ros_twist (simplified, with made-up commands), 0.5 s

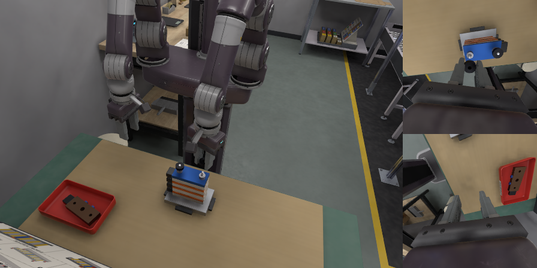R 399 -108 228, -1 0 -100, 99 -12 -1, 44. L 423 153 214, 1 0 -100, -32 -95 -1, 26. Base. Camera 926 283 784, -72 -21 -66, -32 94 6

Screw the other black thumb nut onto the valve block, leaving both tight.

right_twist: {linear: {x: 0.000, y: 0.000, z: 0.000}, angular: {x: 0.00, y: 0.00, z: 0.00}}
right_gripper: {position: 0.044}
left_twist: {linear: {x: 0.000, y: 0.000, z: -0.014}, angular: {x: 0.00, y: 0.00, z: 0.00}}
left_gripper: {position: 0.017}
cmd_vel: {linear: {x: 0.000, y: 0.000}, angular: {z: 0.000}}
